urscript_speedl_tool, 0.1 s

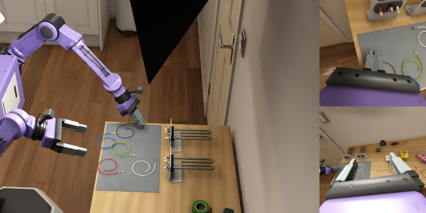R -216 1053 1150, 91 39 12, 11 4 -99, 94. L -42 1367 1612, 57 78 -26, -42 0 -91, 3. Camera 2205, 2 62 78, 100 -3 0

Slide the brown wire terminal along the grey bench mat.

speedl(in_tool([0.000, 0.000, 0.000, 0.00, 0.00, 0.00]), a=5) # right
rq_move(0) # right
speedl(in_tool([-0.013, -0.002, 0.021, 0.00, 0.00, 0.00]), a=5) # left
rq_move(255) # left
